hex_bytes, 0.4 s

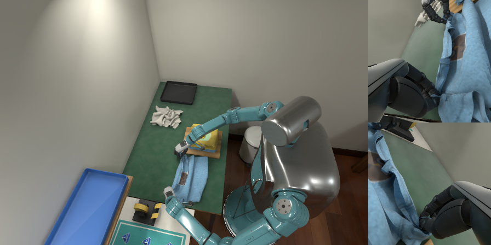R -82 1167 652, -11 99 0, -95 -10 -30, 0, tips 18 43 123, 23 56 126, 5 53 124. L -139 1166 379, -9 100 5, 41 8 -91, 0, tips 15 -43 122, 22 -57 125, 5 -55 123. Base. Camera 1195, -4 78 62, 100 5 0

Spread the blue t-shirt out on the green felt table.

7F78147F6800800800F4D7C56318E98139398927EE8B18567E17F87F5800800800E417EB91585B80374E8367F37AB81E800800800
